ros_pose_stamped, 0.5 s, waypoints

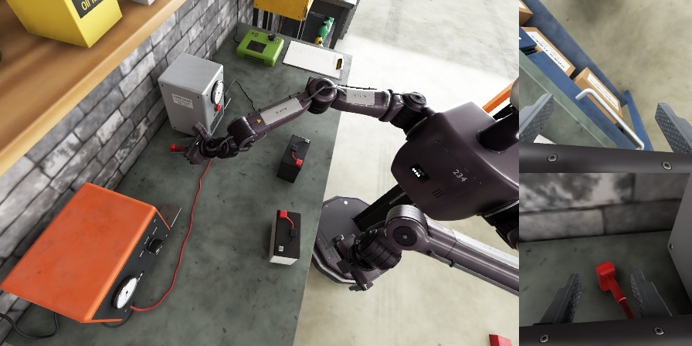R 793 -504 41, 63 -62 -47, -70 -71 0, 53. L 504 86 71, 0 0 -100, 0 100 0, 110. Camera 839 55 777, -31 -41 -86, -89 45 11
right_pose: {position: {x: 0.7927, y: -0.5043, z: 0.0414}, orientation: {x: 0.794, y: -0.325, z: 0.475, w: 0.196}}
right_gripper: {position: 0.0533}
left_pose: {position: {x: 0.5040, y: 0.0856, z: 0.0705}, orientation: {x: 0.001, y: -1.000, z: -0.001, w: 0.001}}
left_gripper: {position: 0.1100}

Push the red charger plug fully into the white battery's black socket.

right_pose: {position: {x: 0.8101, y: -0.5219, z: 0.0280}, orientation: {x: 0.793, y: -0.327, z: 0.475, w: 0.196}}
left_pose: {position: {x: 0.5047, y: 0.0858, z: 0.0701}, orientation: {x: 0.001, y: -1.000, z: -0.001, w: 0.001}}
